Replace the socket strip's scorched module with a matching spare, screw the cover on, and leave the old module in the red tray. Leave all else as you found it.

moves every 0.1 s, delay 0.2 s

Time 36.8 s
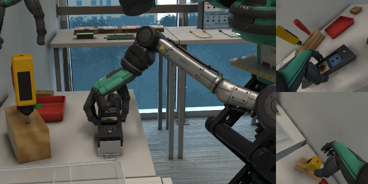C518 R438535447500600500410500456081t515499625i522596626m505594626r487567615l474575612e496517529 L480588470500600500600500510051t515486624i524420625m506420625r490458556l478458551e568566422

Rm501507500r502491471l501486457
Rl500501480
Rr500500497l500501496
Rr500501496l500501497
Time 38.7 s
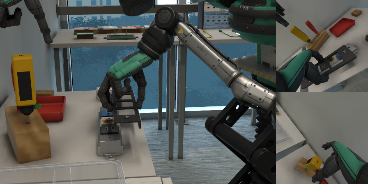C518 R438535447500600500410500456096t515488623i523606624m507607626r490540566l479539560e496517529 L496574458499600500600500510051t515486624i523420625m507420625r490457556l478458551e578565410

L512490472
L499492474
R502500502t500502501i500499501m500498500 L486494476
R508499507500501500500 L473495477
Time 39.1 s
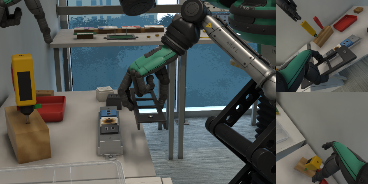C518 R438535447500600500410500456096t515488623i523606624m507607626r490540566l479539560e496517529 L503570447500600500600500510051t515486624i523420625m507420625r490457556l478458551e586563402

R516498513500503500500t500506501i500494501m500496499e497506518 L464495479
R526497522500504500500t500505501m500496500 L457496481
R534495529500505500500t500506501i500494501m500492500 L454496481
R539495532500506499500t500506500i500495500m500495500 L454496481
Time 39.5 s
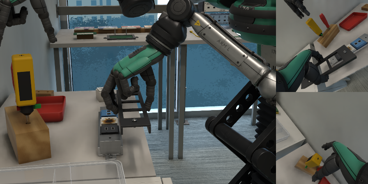C518 R445534453499600500408499460093t515493624i523600625m506603625r490540566l479539560e495520536 L488568436501600500600499510051t515486624i523420625m507420625r490457556l478458551e578559402

R540498531500506499500t500509500i500491500m500492500 L455497481
R538505528501506499500t500509500i500491500m500495500 L456497482
R534512523501506499500t500504500i500496500m500495500e504512522 L461497484
R529521517500507499500t500504500i500496500m500495500 L472498488
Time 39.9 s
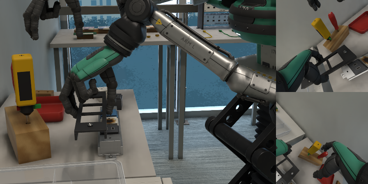C518 R459534465499600500406499467077t515501624i523592625m506595625r490540566l479539560e496527549 L471567428501600501600499510051t515486624i523420625m507420625r490457556l478458551e565554405

R524531512500507499500t500503500m500495500 L483499493
R520540506501506499500t501500500i500501500m500499500 L493499497
R517546501501506499500t501507500i500497500m500497500r500500499l500500499
R515550498500506499500t500501500i500499500m500499500l501500500
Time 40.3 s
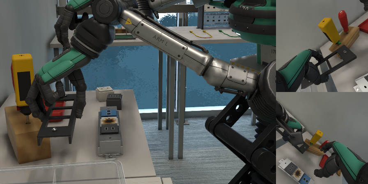C518 R471545472499600499403499476067t515506625i523587625m506589625r490540566l479539560e499535555 L460567424501600501600499510051t515486624i523420625m507420625r490457556l478458551e560550406

R514550498500506500500t500503500m500498500e511520504 Lt502479497i500510499m499511498
R513548498500505500500t500499500i500499500m500498500e510517503
R511542498500505500500e510516501
R509530499500504500500e508512500
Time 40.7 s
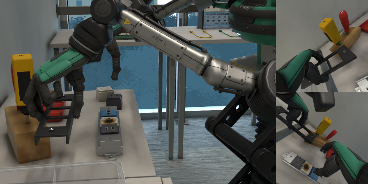C518 R478569471500600500401500486063t515509625i523586626m506587625r490540566l479539560e504544557 L460567423500600500600500510051t515486624i524420625m507420625r490457556l478458551e560551406

R506518499
hold
hold
R500499500
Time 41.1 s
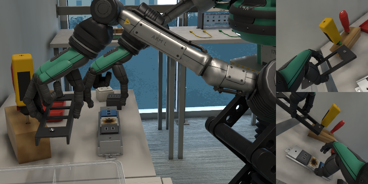C518 R480578471500600500401500490062t515508625i523585626m506586625r490540566l479539560e506547557 L460566423500600500600500510051t515486624i524420625m507420625r490457556l478458551e560551406

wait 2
R501504501
R501508502500501500500
R502514502
R503518502
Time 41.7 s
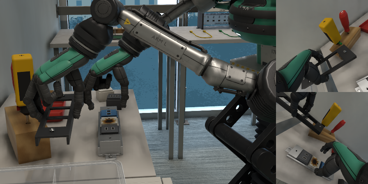C518 R480580471500600500400500490062t515508625i523585626m506586625r490540566l479539560e507548558 L460567423500600500600500510051t515486624i524420625m507420625r490457556l478458551e560551406

R503520502
R501518501
R500513500
R500507500
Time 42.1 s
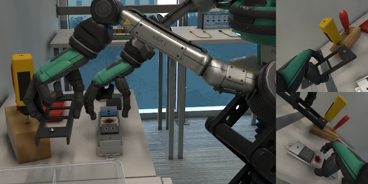C518 R481587472500600500400500491062t515508625i523585626m506586625r490540566l479539560e509551559 L460567423500600500600500510051t515486624i524420625m507420625r490457556l478458551e560551406

R500503500
hold
hold
R501499500t500502500i500498500m500497500
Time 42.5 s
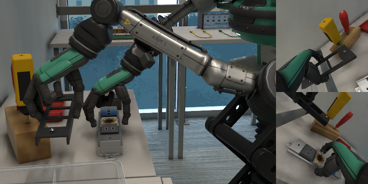C518 R481590472500600500400500491062t515508625i523585626m506586625r490540566l479539560e510551559 L460567423500600500600500510051t515486624i524420625m507420625r490457556l478458551e560551406

Rt500504500i500496500m500495500
Ri501496500m500495500
Rt500504500i501495500m500495500
Rt500504500i500495500m500495500
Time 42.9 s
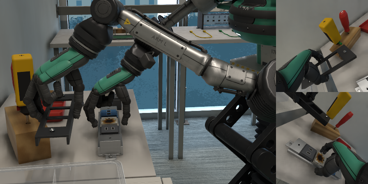C518 R481590472500600500400500491055t515511625i523582626m506581625r490540566l479539560e510551559 L460567423500600500600500510051t515486624i524420625m507420625r490457556l478458551e560551406

Rt500504500i500495500m500495500
Rt499504500i500495500m500495500
Rt499504500i500495500m500495500
Rt500504500i500499500m500500499
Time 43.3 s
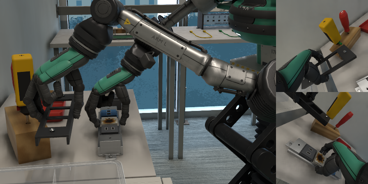C518 R481590472500600500400500491045t515516625i524576626m506576626r490540566l479539560e510551559 L460567423500600500600500510051t515486624i524420625m507420625r490457556l478458551e560551406

Rt500501500m500501500
Rt500506499i499496499m500496499l500500499
Rt501512498i499492499m500491499r500500497l500500498
Rt501517496i499489498m500489497l500500497
Rt501516497r500500497
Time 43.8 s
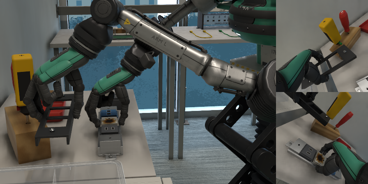C518 R481590472500600500400500491041t515519624i524575625m506575625r490540565l479539559e510551559 L460567423500600500600500510051t515486624i524420625m507420625r490457556l478458551e560551406

Rt501517497i499489498m499490497r500500497l501500497
Rr500500497
Rr500500497l500501498
R501498500i499490498r500500497l500500498
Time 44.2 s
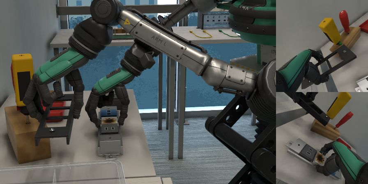C518 R481590472500600500400500491040t515519624i524574625m506574625r491540560l479539555e510551559 L460567423500600500600500510051t515486624i524420625m507420625r490457556l478458551e560551406

R501493500
R500486500r500501498l500501498
R500475502e493491499
R498466507e491487502
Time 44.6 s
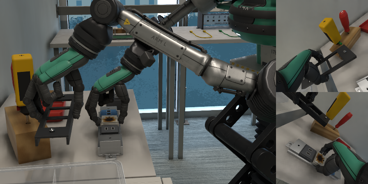C518 R481586472500600500400500490040t515519624i524574625m506574625r491540558l479540552e509551559 L460567423500600500600500510051t515486624i524420625m507420625r490457556l478458551e560551406

R491466521r499501499l500501499e494486516
R483472535e498485530
R472482541e501485536
R462493539t501518496r500502499e503486534
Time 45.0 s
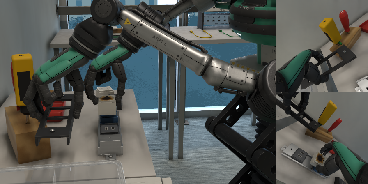C518 R477574480500600500400500490040t515519624i524574625m506574625r490541557l478541551e506545566 L460566423500600500600500510051t515486624i524420625m507420625r490457556l478458551e560551406

R455502535e504488527
R452506532e504489521
R451508531
R450509531
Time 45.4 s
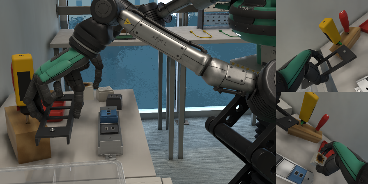C518 R459574495501600500400501490040t515519624i524574625m506574625r490543556l478541551e508539579 L460567423500600500600500510051t515486624i524420625m507420625r490457556l478458551e560551406

R451509530
R455508527
R466506520501500501500
R479504512
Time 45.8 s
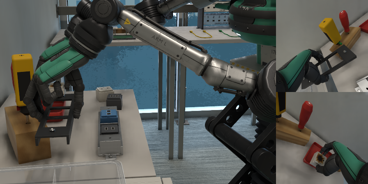C518 R435578509501600500400501491040t515519624i524574625m506574625r490543556l478541551e508537582 L460567423500600500600500510051t515486624i524420625m507420625r490457556l478458551e560551406

R491502506
hold
hold
hold
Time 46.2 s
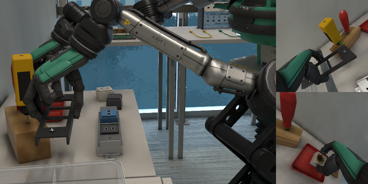C518 R431578511500600500400500490040t515519624i524574625m506574625r490543556l478541551e508537581 L460567423500600500600500510051t515486624i524420625m507420625r490457556l478458551e560551406

hold
hold
Lt500479497
R500500499
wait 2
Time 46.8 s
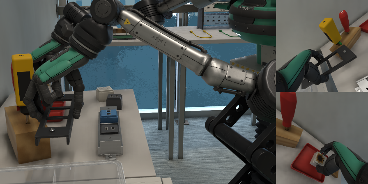C518 R431579511500600500400500490040t515519624i524574625m506574625r490543556l478541551e508537581 L460567423500600500600500510051t515486625i524420625m507420625r490457556l478458551e560551406

hold
R499504499
R498509498
R498516497499501500500
R497520497
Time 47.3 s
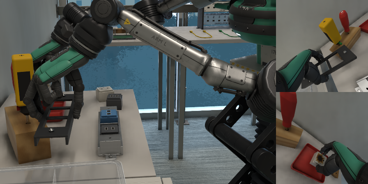C518 R431580510500600500400500490040t515519624i524574625m506574625r490543556l478541551e508538580 L460566423500600500600500510051t514486625i524420625m507420625r490457556l478458551e560551406

R498520499
R499516500 Lt502479497
R501510500e500500499
R501505500t501513498i499493499m500493499
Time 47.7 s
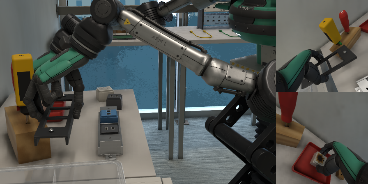C518 R430588509500600499400500491040t515519624i524574625m506574625r490543556l478541551e508541579 L460567423500600500600500510051t514486625i524420625m507420625r490457556l478458551e560551406

Rt500504500i500498500m500498500
Rt500499500i500501500m500501500
R500502500t500499500i500501500
Rt500498500i500502500m500502500
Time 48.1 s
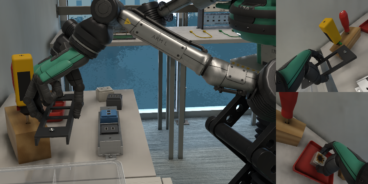C518 R430590509500600499400500491041t514518625i524574625m506574626r490543556l478541551e508540579 L460566423500600500600500510051t515486625i524420625m507420625r490457556l478458551e560551406

Rt500498500i500502500m500502500
Rt500495500i500505500m500506500r500499501l500499501
Rt500493500i500508500m500508500r500500503l500499504
Rr500499504l500499503
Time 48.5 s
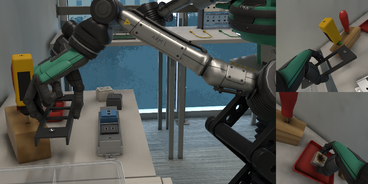C518 R430591509500600499400500491046t514515624i524577625m506577626r490543556l478541551e508540579 L460567423500600500600500510051t515486625i524420625m507420625r490457556l478458551e560551406

Rt501497500r500498507l501499506
Rl501499504
Rr500499504l501499504
Rr500500502l500500502
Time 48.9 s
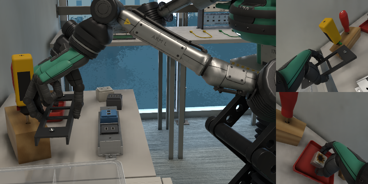C518 R430591509500600499400500491059t515509625i524584625m506584626r490541562l479540557e508540579 L460567423500600500600500510051t515486625i524420625m507420625r490457556l478458551e560551406

Rr500500502
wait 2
R500493500
R501485501
R504476503500497500500
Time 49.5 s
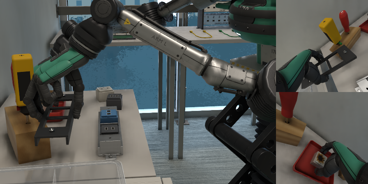C518 R430590509500600499400500491060t515509624i524584625m506584626r490540566l479539560e508540579 L460567423500600500600500510051t515486625i524420625m507420625r490457556l478458551e560551406

R508472505500493500500
R513480511501484500500
R519491515501475500500
R523498519500469500500
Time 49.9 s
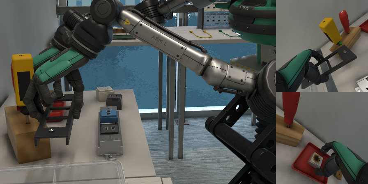C518 R433580512500600500402500479060t515509624i524584625m506584626r490540566l479539560e510536585 L460567423500600500600500510051t515486625i524420625m507420625r490457556l478458551e560551406

R525500520500467500500 Lt503479497
R526500521500467500500
R527501521500467500500
R527501520500467499500
